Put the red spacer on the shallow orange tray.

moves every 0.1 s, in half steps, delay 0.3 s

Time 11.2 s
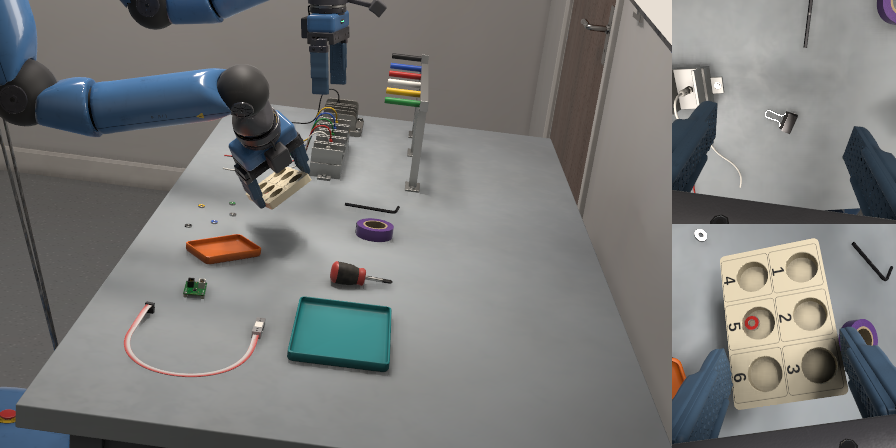C519 R489640673529576558569441542079e395606647 L506614738512599495470499405094e425585750

R483486459501486466500
R485490463499486466500
R486494467499488466500
R488496471499488466500
R490498477498488468500
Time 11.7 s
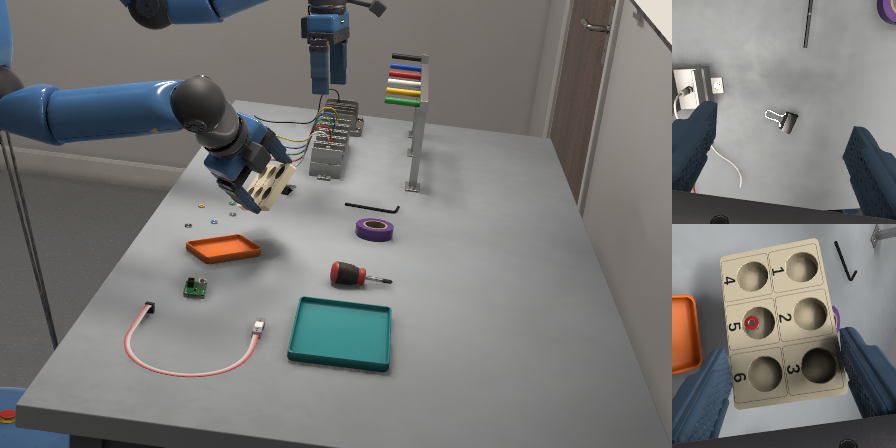C519 R485636661544564563541423549079e383609646 L506614738512599495470499405094e425586750

R493498485500488470500
R495498492500490472500
R498498496499494480500
R498498500
hold
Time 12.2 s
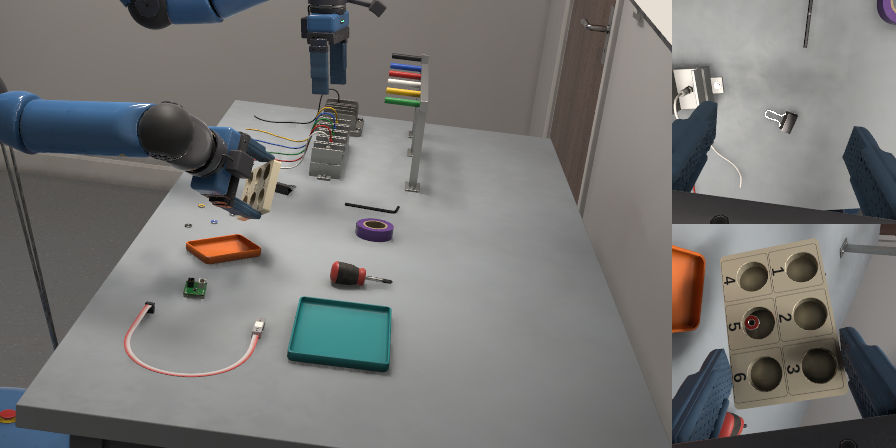C519 R482635654555549568510416553079e377610646 L506614738512599495470499405094e425586750

hold
hold
R490502497503500486500
R480508495508498473500
R477516492510500467500
R477520492510500467500
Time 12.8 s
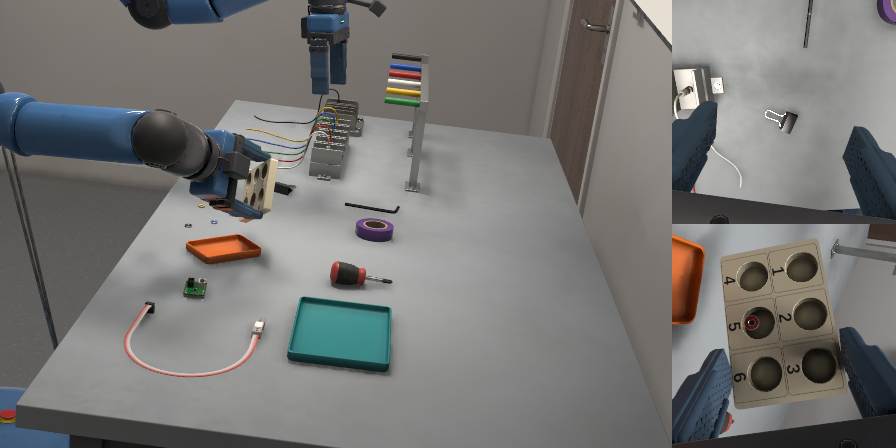C519 R482635654556546569504415553079e376610646 L506614738512599495470499405094e425586750

R476520494509500467500
R476516494508500469500
R478510494508502471500
R482504495508500473500
R486504497506500478500
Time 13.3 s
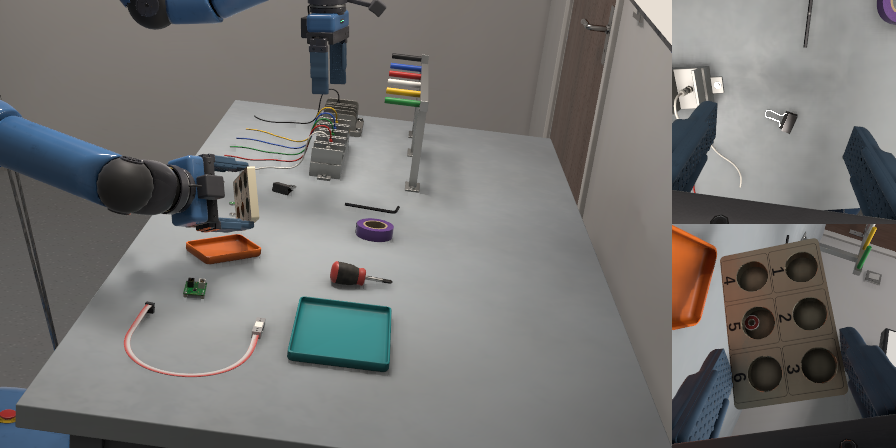C519 R476640652566519572475414545079e369610649 L506614738512599495470499405094e425586750

R490502497505500484500
hold
R498500500500500498500
hold
hold
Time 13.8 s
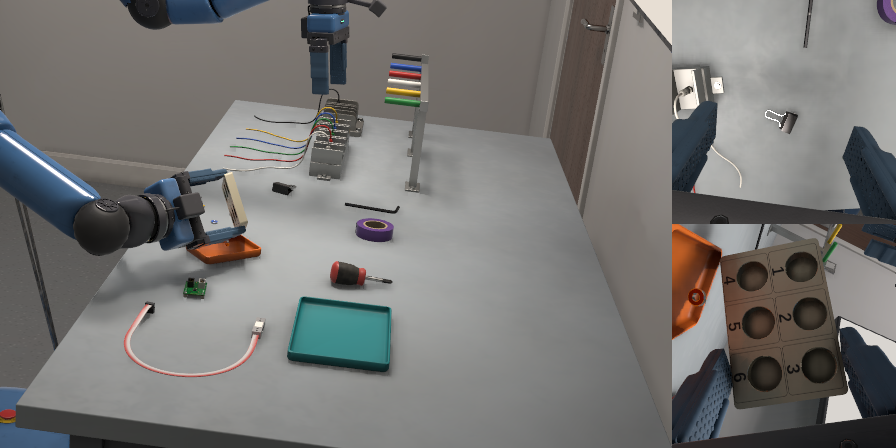C519 R472641651569501573459418540079e369610649 L506614738512599495470499405094e425586750

R500498500
hold
R502498500
R508496503497500512500
R516494505494500526500
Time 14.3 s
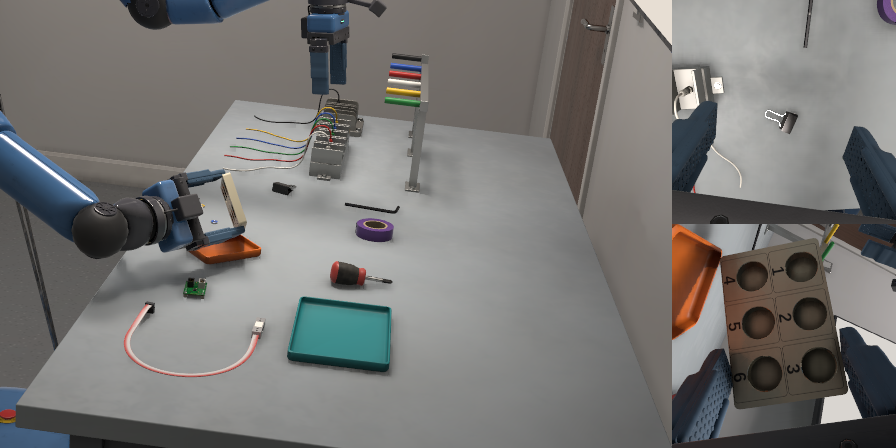C519 R472641651569500573458419540079e369610649 L506614738512599495470499405094e425586750

R522490506492500531500
R524488506490500533500
R524482506489500535500
R524476506491500535500
R521478508491500535500
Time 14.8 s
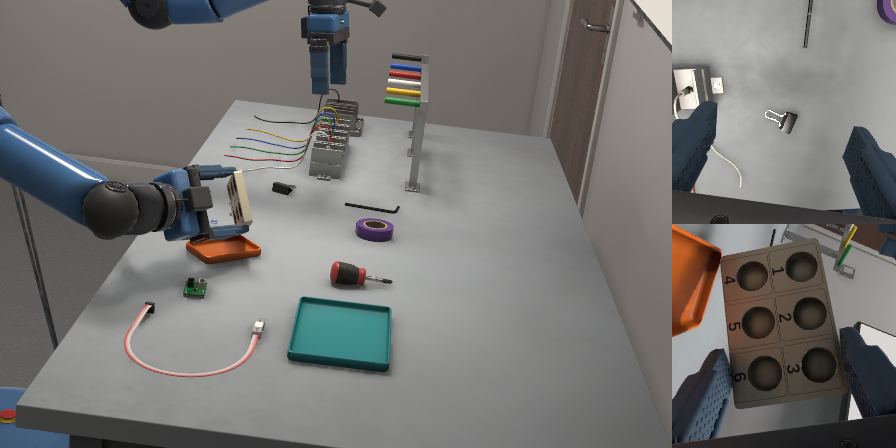C519 R475640652567517572474414545079e369610649 L506614738512599495470499405094e425586750

R521484508491500533500
R516490505495504534500
R510498507499510534500
R507502515501512534500
R508500521501512534500
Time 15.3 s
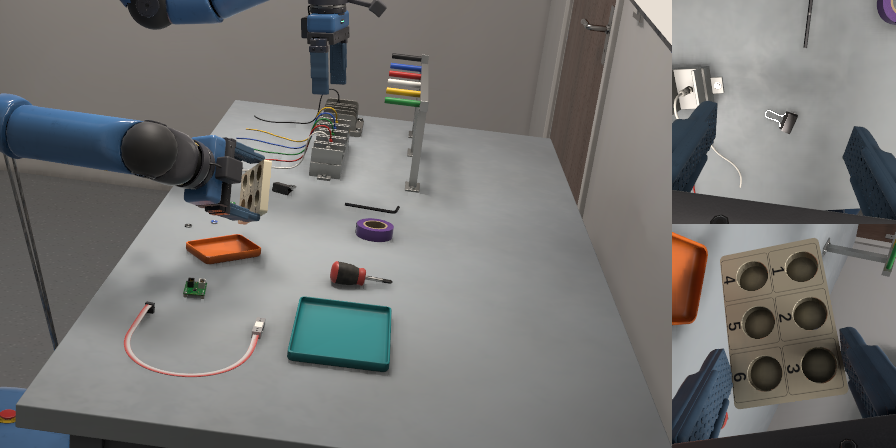C519 R481635654558543569500415552079e375610647 L506614738512599495470499405094e425586750

R510500527501512534500
R512504533501512534500
R513508537501512534500
R515512539501512534500
R517512543502512532500
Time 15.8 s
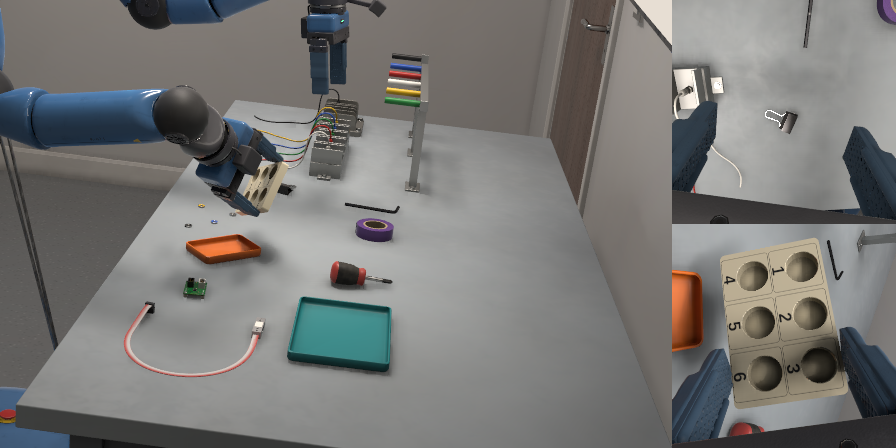C519 R484636659546562563537422550079e382609646 L506614738512599495470499405094e425586750

R517512547502512532500
R517514547501514534500
R517514547501514534500
R517514547501512534500
R517514545501512534500
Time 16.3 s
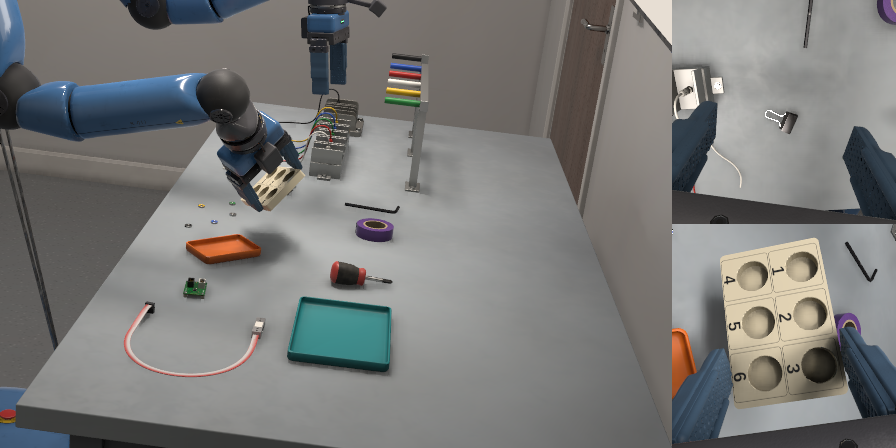C519 R488639670533573560563436544079e390607646 L506614738512599495470499405094e425586750

R513514543501512534500
R513516539502512532500
R511516535502512532500
R508518531502512532500
R506528525502512532500
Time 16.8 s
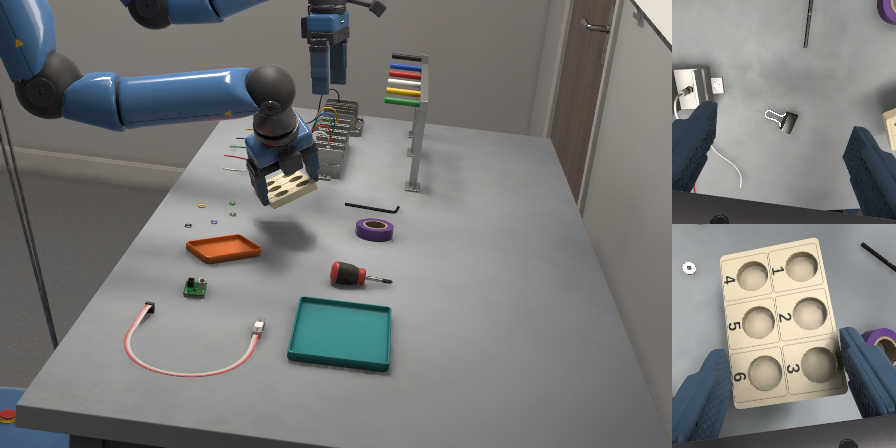C519 R493644683514581557585461534079e405602650 L506614738512599495470499405094e425586750

R505538518500512530500
R503538510500510524500
R500534504501506518500
R500530500501504512500
R500526500500504506500
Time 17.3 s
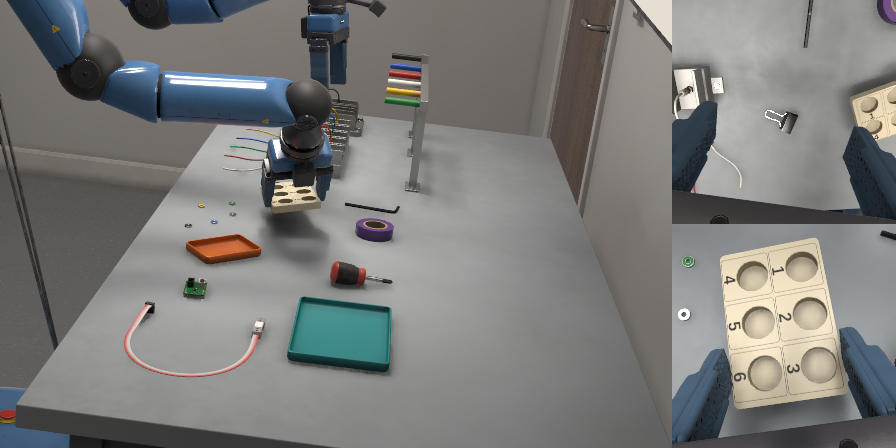C519 R495651691495582557597489524079e418594653 L506614738512599495470499405094e425586750

R498518500500502502500
R498512500
R500506500500500500500
hold
hold
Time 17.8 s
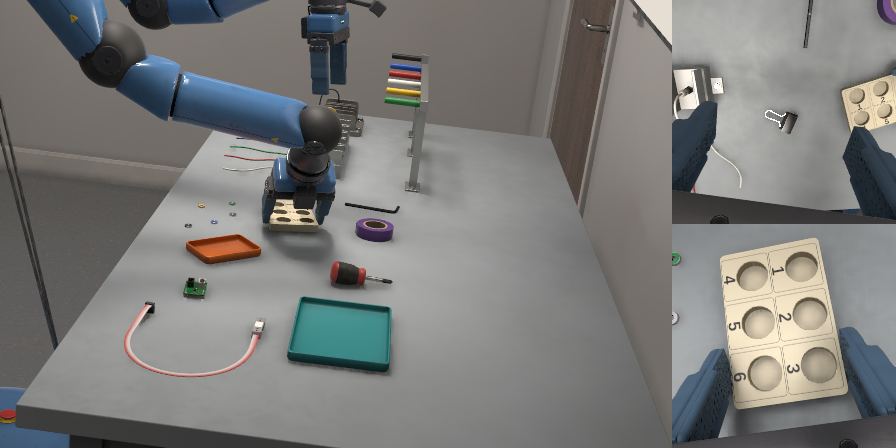C519 R495660691489581558598500520079e425589653 L506614738512599495470499405094e425586750

R498500500500500500515
hold
hold
hold
hold
hold
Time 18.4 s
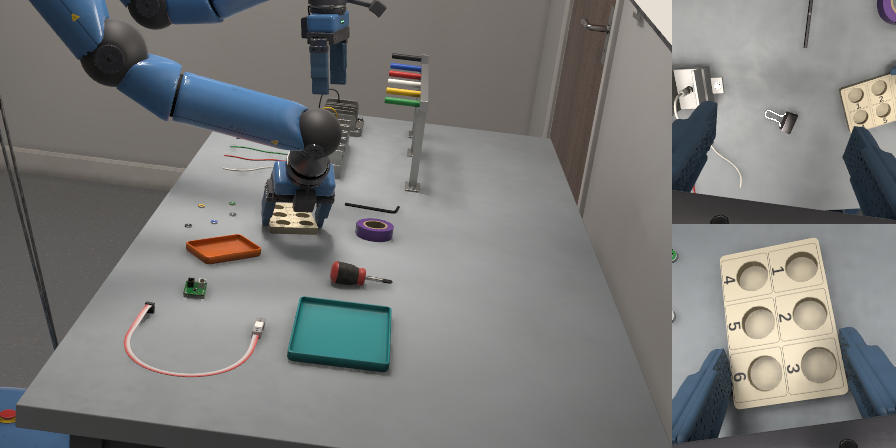C519 R495660691489581558598500519086e425589653 L506614738512599495470499405094e425585750

R500496500
R500482498
R500464494
R503446486
R504434478
R504432472
